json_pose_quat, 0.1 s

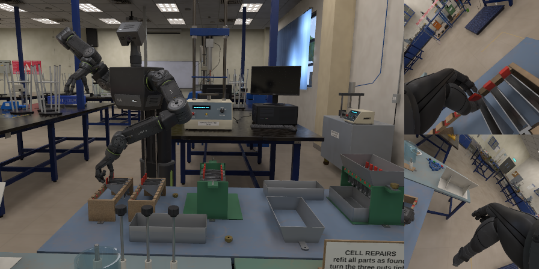R 410 -25 496, 0 0 -100, 100 0 0, 81, tips 13 -10 103, 18 89 104, 3 90 105, -11 90 102, -24 88 86. L 445 183 111, -7 12 -99, -51 85 14, 18, tips 13 -24 104, 20 -54 105, 5 -54 106, -8 -34 55, -18 -32 50. Base. Camera 1379 1298 562, -83 -53 -17, -54 84 1
{"right": {"position": [0.410, -0.025, 0.496], "rotation": [0.001, -0.707, -0.707, 0.001], "gripper": 0.081, "thumb": [0.013, -0.010, 0.103], "index": [0.018, 0.089, 0.104], "middle": [0.003, 0.090, 0.105], "ring": [-0.011, 0.090, 0.102], "little": [-0.024, 0.088, 0.086]}, "left": {"position": [0.445, 0.183, 0.111], "rotation": [0.018, 0.267, -0.961, -0.069], "gripper": 0.018, "thumb": [0.013, -0.024, 0.104], "index": [0.020, -0.054, 0.105], "middle": [0.005, -0.054, 0.106], "ring": [-0.008, -0.034, 0.055], "little": [-0.018, -0.032, 0.050]}, "base": [0.000, 0.000, 0.000]}

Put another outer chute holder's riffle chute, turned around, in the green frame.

{"left": {"position": [0.445, 0.185, 0.111], "rotation": [0.016, 0.267, -0.961, -0.066], "gripper": 0.012, "thumb": [0.013, -0.028, 0.104], "index": [0.020, -0.049, 0.105], "middle": [0.005, -0.049, 0.106], "little": [-0.017, -0.032, 0.049]}}
